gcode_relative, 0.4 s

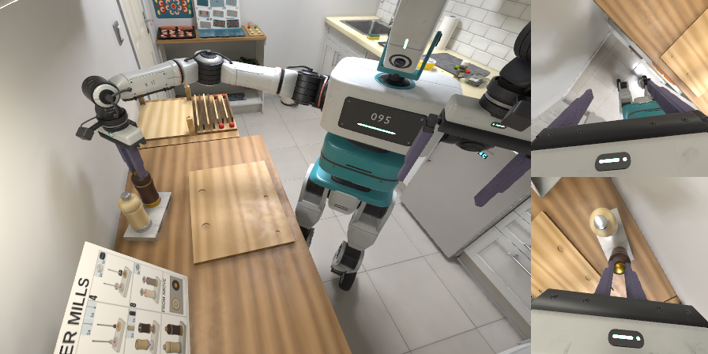R 465 -617 176, 0 0 -100, -5 -100 0, 24. L 345 140 382, 0 0 -100, 0 -100 0, 128. Base. Camera 790 -38 719, -64 -28 -71, -44 90 4

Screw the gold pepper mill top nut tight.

T1 G91 G1 X0.3 Y0.4 Z2.2 A0.0 B0.0 C-0.3 S42.0
